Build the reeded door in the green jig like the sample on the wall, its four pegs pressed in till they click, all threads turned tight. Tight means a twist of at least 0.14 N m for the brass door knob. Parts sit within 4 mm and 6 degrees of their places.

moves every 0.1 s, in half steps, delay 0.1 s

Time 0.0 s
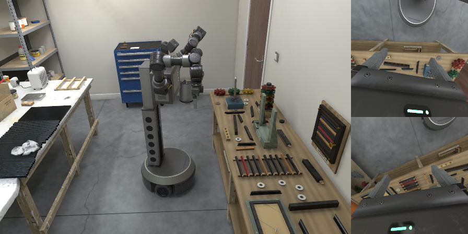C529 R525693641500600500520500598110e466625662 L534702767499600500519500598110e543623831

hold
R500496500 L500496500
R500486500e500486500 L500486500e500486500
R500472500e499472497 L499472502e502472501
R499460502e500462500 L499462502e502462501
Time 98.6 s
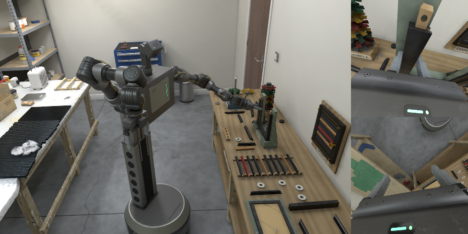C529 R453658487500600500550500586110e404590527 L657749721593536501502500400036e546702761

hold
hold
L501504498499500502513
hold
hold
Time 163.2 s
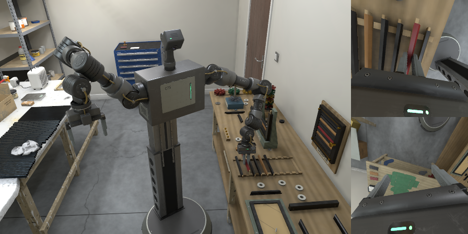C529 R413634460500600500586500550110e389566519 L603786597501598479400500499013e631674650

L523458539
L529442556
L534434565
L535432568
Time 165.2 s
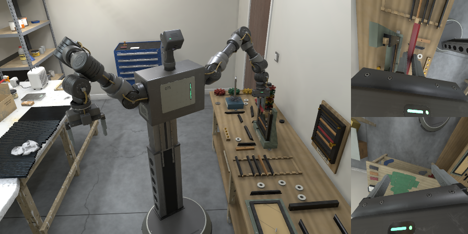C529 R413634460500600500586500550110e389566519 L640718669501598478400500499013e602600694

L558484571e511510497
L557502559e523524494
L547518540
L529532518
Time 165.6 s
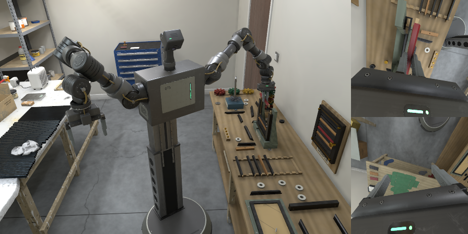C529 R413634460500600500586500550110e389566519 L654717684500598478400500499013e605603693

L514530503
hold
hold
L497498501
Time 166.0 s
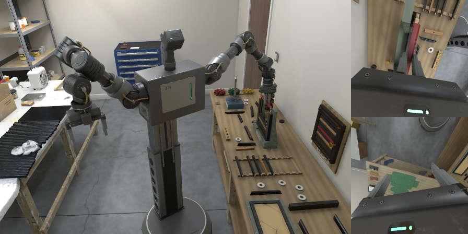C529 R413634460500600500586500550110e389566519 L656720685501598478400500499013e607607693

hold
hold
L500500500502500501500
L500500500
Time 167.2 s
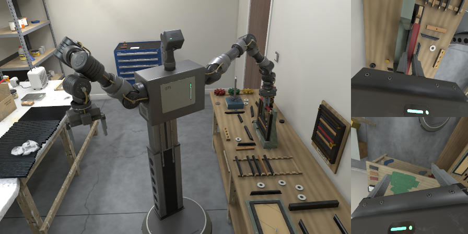C529 R413634460500600500586500550110e389566519 L656728685500599485400500499013e611611691

L497512496500500500500
L498514495
L501516498
L502518501496500500500
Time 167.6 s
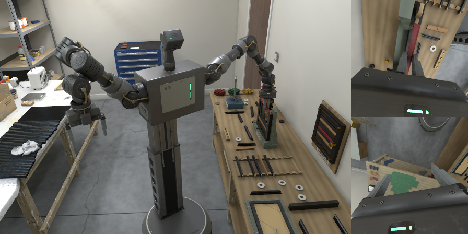C529 R413634460500600500586500550110e389566519 L655730685500599485400500499013e612612690

L501522503491500500500
L499538502489500499500
L499562502
L500578500
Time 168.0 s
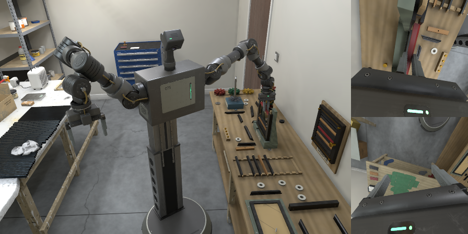C529 R413634460500600500586500550110e389566519 L655740685500598479400500499013e615621690

L501582498
L501572498e522558484
L500554500
L497536501
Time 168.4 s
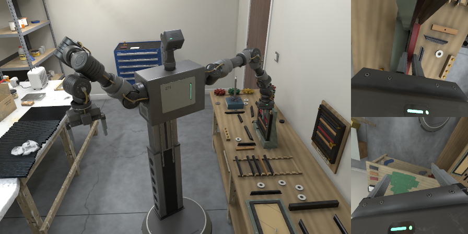C529 R413634460500600500586500550110e389566519 L656756685500598479400500499013e620633686

L497524501
L498514499
hold
L500506500
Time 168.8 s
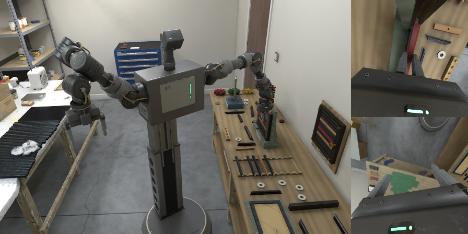C529 R412635460500600500586500550110e389566519 L655758685501598479400501499013e622636685

hold
hold
hold
L500506500499500502513
hold
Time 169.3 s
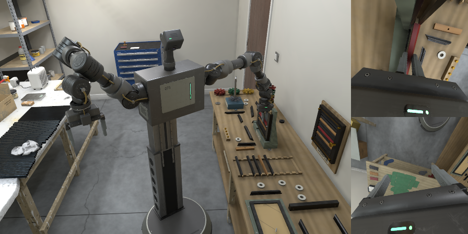C529 R412635460500600500586500550110e389566519 L656759685501598479400500499013e622636685

hold
hold
L500486500
L498462499501500498500
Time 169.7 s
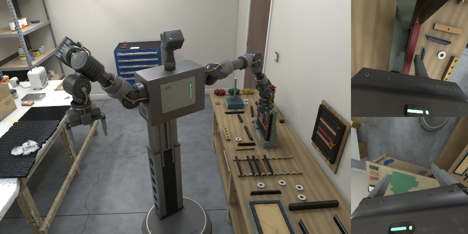C529 R413634460500600500586500550110e389566519 L656760685500598479400500499026e622637684

L492446498503494499500
L486444493501486503500
L480450487502478505500
L475460483503468506500
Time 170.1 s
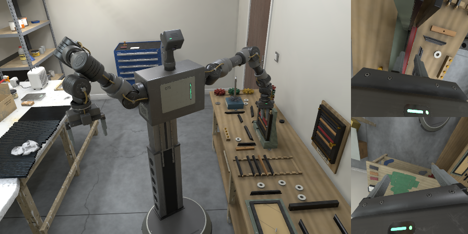C529 R413634460500600500586500550110e389566519 L654750684501598480400500493026e617628689

L472468481505464507500
L469470477505464507500
L468468474503464506500
L469470473503464506500
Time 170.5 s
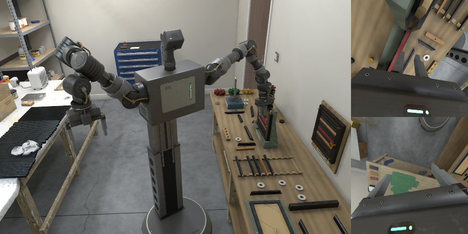C529 R413634460500600500586500550110e389566519 L648742680501599483405496468026e612619693

L472474472503464506500
L471476469503464506500
L473478466503464506500
L474480464506462505500
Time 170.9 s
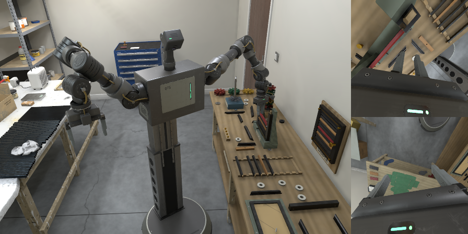C529 R413634460500600500586500550110e389566519 L641735673501599487420493440026e607613695

L475484462506462505500
L476488460504464505500
L477494458504464505500
L480500456504462505500
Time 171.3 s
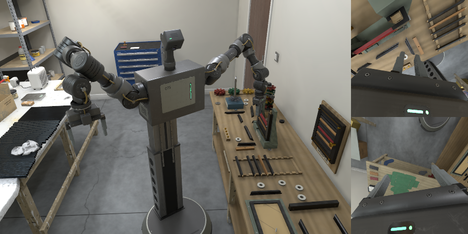C529 R413634460500600500586500550110e389566519 L635732664501600491441494420026e608612695

L484504453504462502500
L487508452504464502500
L490514454505464503500e525532486
L492518455505462503500
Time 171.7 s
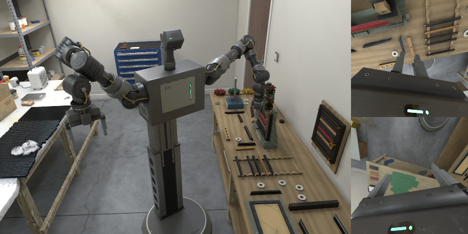C529 R413634460500600500586500550110e389566519 L632733654501600495466496406026e613617692

L494520456504462502500
L495524457504462502500
L499526459504464500500
L501530460506464501500
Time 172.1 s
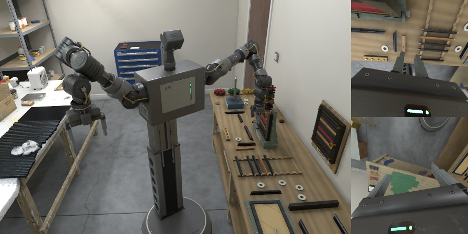C529 R413634460500600500586500550110e389566519 L631738644501600499494499400026e620625686

L504532462506462501500
L505532464504462500500
L505532464505464498500
L506534467505464498500
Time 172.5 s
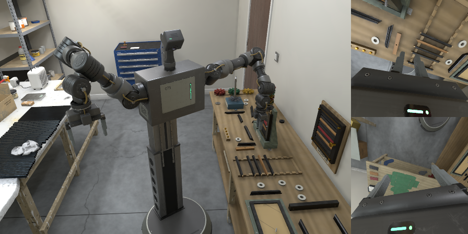C529 R413634460500600500586500550110e389566519 L631745636500600503522503403026e626635678

L506536467505462498500
L508536468505462498500
L509536469504464497500
L510538472504464497500
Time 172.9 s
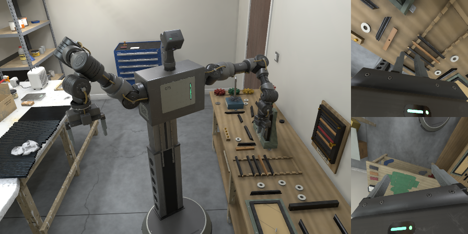C529 R413634460500600500586500550110e389566519 L633752630500600507546506411026e630643671

L510538472504464497500
L510538472506464497500
L509540473506462497500
L511540474505462496500
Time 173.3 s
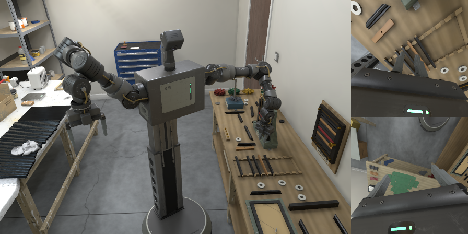C529 R413634460500600500586500550110e389566519 L635760623500599510569508428026e633652663

L513540475505464496500
L513540475505464496500
L512540477505464494500e504532457
L514540478505464494500
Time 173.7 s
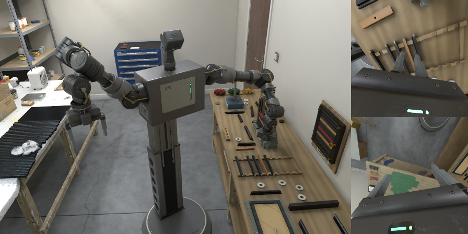C529 R413634460500600500586500550110e389566519 L638771617499599514588507454026e634662651

L515542476505464494500
L512542477505464494500
L513540480504464493500
L514540482504466493500
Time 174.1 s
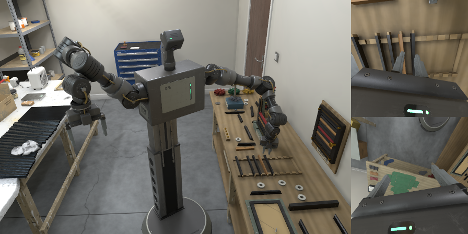C529 R413634460500600500586500550110e389566519 L641780612499598518598504480026e634671642

L511534483504470493500
L507526486503478495500
L505516494502488496500
hold
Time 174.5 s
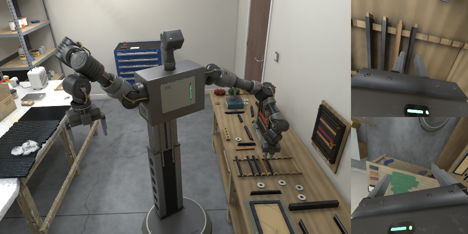C529 R413634460500600500586500550110e389566519 L643787609499598520600501500026e632676637

L500500500500498500500
hold
hold
hold
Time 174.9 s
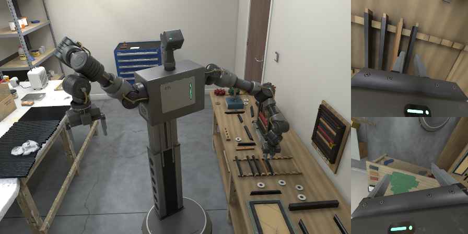C529 R413634460500600500586500550110e389566519 L643787609499598521600500502026e632677636

L500518500
L499536502
L499542502
L499536502
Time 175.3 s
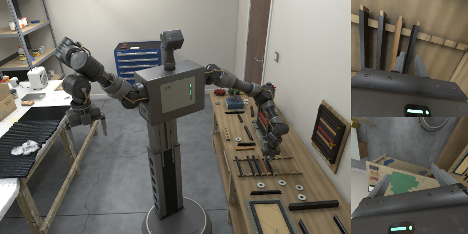C529 R413634460500600500586500550110e389566519 L643794609499598521600500502026e630681634

L498520499
L498506499
hold
L500500500500500500474
hold
